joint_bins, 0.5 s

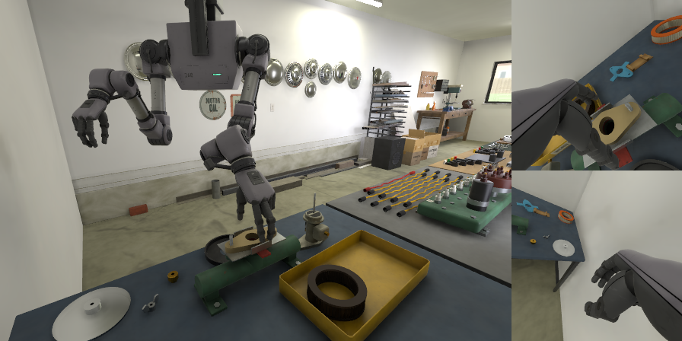R joints 3 0 138 0 -105 0, 410 -271 326, 0 0 -100, 100 0 0, 36, tips 15 21 124, 23 72 126, 5 72 125, -11 40 66, -27 38 59. L joints 24 -9 68 -35 -66 49, 605 258 154, 0 0 -100, -77 -64 0, 96, tips 15 12 123, 26 -106 124, 5 -106 125, -11 -40 66, -27 -38 59. Torso joints 667. Base. Camera 1142 325 466, -95 -10 -30, -10 99 -1

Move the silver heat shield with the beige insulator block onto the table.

128 128 128 128 128 128 97 128 128 128 128 128 128 128 128 128 128 128 128 128 128 128 128 130 106 124 146 141 255 128 128 128 128 128 128 128 128 128 128 128 128 128 128 128 128 128 128 128
